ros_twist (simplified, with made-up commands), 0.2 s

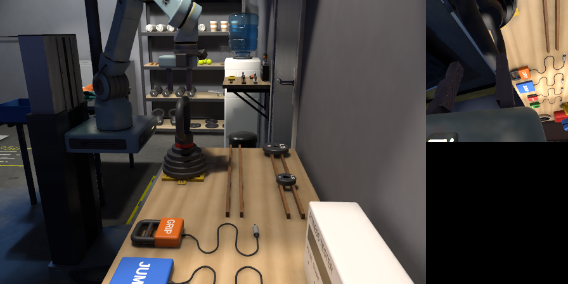R 418 -355 273, 0 0 -100, 98 -20 0, 46. Base. Camera 560 -1329 424, -7 95 -31, 100 7 -1

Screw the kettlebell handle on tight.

twist: {linear: {x: 0.002, y: -0.001, z: 0.099}, angular: {x: 0.00, y: 0.00, z: 0.00}}
gripper: {position: 0.046}
cmd_vel: {linear: {x: 0.000, y: 0.000}, angular: {z: 0.00}}
